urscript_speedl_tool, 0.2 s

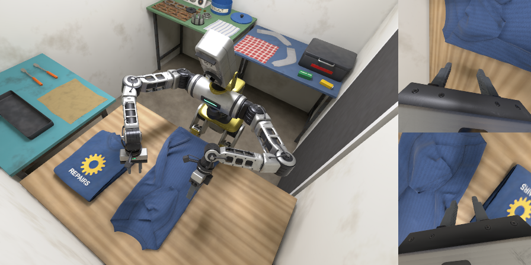R -222 909 442, -7 97 -24, -98 -12 -18, 35. L 46 880 337, -30 85 -44, 47 53 70, 60. Base. Camera 1841, 7 80 60, 100 -8 0

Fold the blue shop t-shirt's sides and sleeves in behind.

speedl(in_tool([0.000, 0.000, 0.000, 0.00, 0.00, 0.00]), a=5) # right
rq_move(174) # right
speedl(in_tool([0.000, 0.000, 0.000, 0.00, 0.00, 0.00]), a=5) # left
rq_move(116) # left
set_base([-0.049, 0.000, 0.00])
